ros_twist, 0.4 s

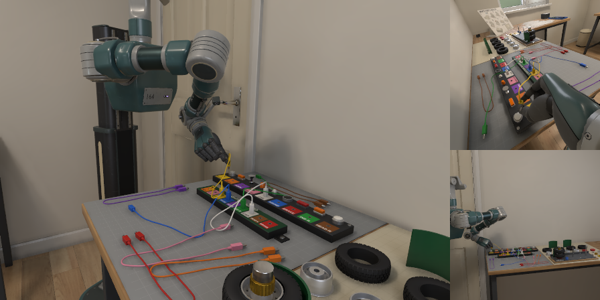R 376 35 72, 66 23 -72, 35 -93 3, 0, tips 15 37 124, 16 57 126, 7 46 63, -11 43 56, -22 42 51. Base. Camera 810 -708 293, -50 84 -21, 86 52 3

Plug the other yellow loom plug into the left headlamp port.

twist: {linear: {x: -0.022, y: -0.018, z: -0.048}, angular: {x: -0.10, y: -0.05, z: 0.00}}
gripper: {position: 0.000}
thumb: {thumb_x: 0.000, thumb_y: 0.000, thumb_z: 0.000}
index: {index_x: 0.000, index_y: 0.000, index_z: 0.000}
middle: {middle_x: 0.000, middle_y: 0.000, middle_z: 0.000}
ring: {ring_x: 0.000, ring_y: 0.000, ring_z: 0.000}
little: {little_x: 0.000, little_y: 0.000, little_z: 0.000}
cmd_vel: {linear: {x: 0.000, y: 0.000}, angular: {z: 0.000}}
